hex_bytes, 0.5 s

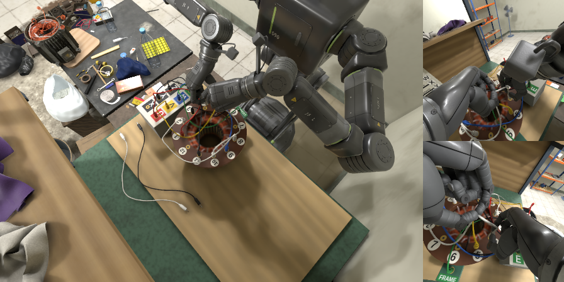R -35 628 394, 21 94 -28, -85 3 -53, 2, tips 18 34 107, 20 56 108, 7 46 63, -10 43 56, -22 41 51. L -5 558 362, -25 91 32, 95 17 27, 0, tips 18 -39 107, 19 -52 108, 7 -45 63, -10 -43 56, -22 -42 51. Base. Camera 832, -2 93 37, 100 2 0

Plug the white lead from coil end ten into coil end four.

7E5832817800800800FFF8008008008008008008008008008008008008008008007F67C982A800800800FFF800800800800800800800800800800800800800800800800800800
